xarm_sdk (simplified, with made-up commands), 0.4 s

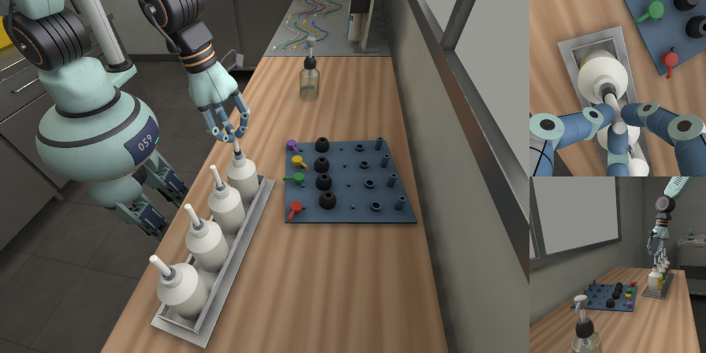R 438 -96 220, 18 0 -98, 64 -76 12, 7, tips 0 -12 146, 10 6 146, -10 6 147. Base. Camera 642 -504 556, -23 64 -73, 97 23 -10
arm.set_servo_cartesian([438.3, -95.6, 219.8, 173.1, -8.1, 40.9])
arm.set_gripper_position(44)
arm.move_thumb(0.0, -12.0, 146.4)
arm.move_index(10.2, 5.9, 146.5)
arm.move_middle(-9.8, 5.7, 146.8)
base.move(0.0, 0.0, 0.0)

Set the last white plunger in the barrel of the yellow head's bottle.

arm.set_servo_cartesian([437.6, -95.8, 205.6, 173.1, -8.1, 40.8])
arm.set_gripper_position(0)
arm.move_thumb(0.0, -6.3, 143.7)
arm.move_index(4.3, 0.8, 143.5)
arm.move_middle(-2.9, 1.3, 142.9)
